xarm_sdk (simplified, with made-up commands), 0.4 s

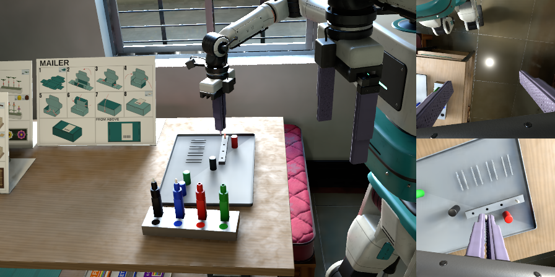R 410 -423 892, 0 0 -100, -65 -76 0, 5. L 310 207 1200, 0 0 -100, 0 100 0, 128. Base. Camera 599 831 1591, -10 -86 -51, -99 16 -7
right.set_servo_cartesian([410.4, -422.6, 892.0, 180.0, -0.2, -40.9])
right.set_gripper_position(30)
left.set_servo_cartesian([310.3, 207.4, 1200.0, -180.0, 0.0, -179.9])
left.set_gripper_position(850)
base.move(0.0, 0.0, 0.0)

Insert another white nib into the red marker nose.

right.set_servo_cartesian([438.8, -338.7, 932.3, 179.9, 0.0, -40.9])
right.set_gripper_position(3)
